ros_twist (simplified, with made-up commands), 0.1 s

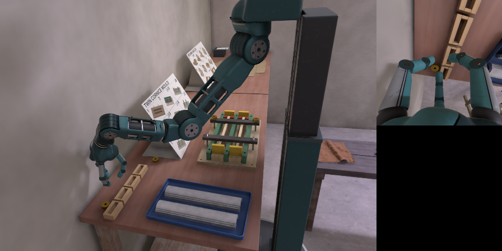R 544 289 88, -1 -1 -100, -95 30 0, 38, tips 0 -20 153, 27 15 152, -27 15 152. Base. Camera 10 947 701, 28 -84 -47, -96 -27 -8

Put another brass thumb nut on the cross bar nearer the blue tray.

twist: {linear: {x: 0.016, y: 0.128, z: -0.083}, angular: {x: 0.00, y: 0.02, z: 0.62}}
gripper: {position: 0.038}
thumb: {thumb_x: 0.000, thumb_y: 0.000, thumb_z: 0.000}
index: {index_x: 0.000, index_y: 0.000, index_z: 0.000}
middle: {middle_x: 0.000, middle_y: 0.000, middle_z: 0.000}
cmd_vel: {linear: {x: 0.000, y: 0.000}, angular: {z: 0.00}}
